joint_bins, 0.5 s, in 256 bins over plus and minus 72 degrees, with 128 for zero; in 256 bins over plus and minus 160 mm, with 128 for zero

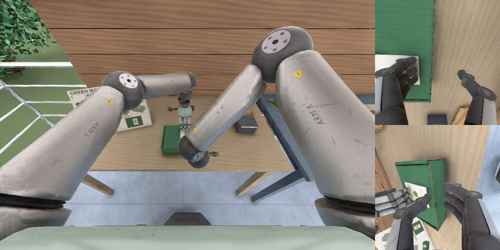R joints 112 -4 -131 126 -63 -33 36, 456 -34 890, 57 1 -82, -82 -1 -57, 22, tips 0 -21 145, 23 19 147, 0 19 147, -23 19 147. L joints 96 -7 -128 47 -62 28 -29, 669 14 881, 6 0 -100, 100 1 6, 84, tips 0 52 145, 23 -50 146, 0 -50 147, -23 -50 147. Torso joints 738. Base. Head 0 49. Camera 130 0 1462, 66 0 -75, 0 -100 0

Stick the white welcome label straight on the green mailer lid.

106 132 125 115 124 111 119 45 128 128 128 128 128 128 128 128 128 128 128 128 127 127 127 126 128 129 127 166 128 128 128 128 128 128 128 128 128 128 128 128 131 128 128 128 128 128
